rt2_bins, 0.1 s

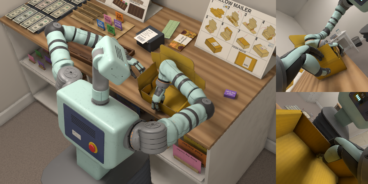R 399 2 815, 5 0 -100, -100 -2 -5, 0, tips 15 35 103, 20 45 103, 4 45 103. L 439 165 900, -7 -55 -83, -18 83 -53, 39, tips 12 -15 104, 17 -68 105, 3 -64 105. Base. Camera -508 -832 2230, 47 50 -72, 67 -74 -8

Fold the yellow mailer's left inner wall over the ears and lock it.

0 128 128 128 128 128 128 255 128 128 128 128 128 128 128 128 128 129 123 128 126 117 121 101 128 130 128 128 127 128 128 126 128 128 128 128
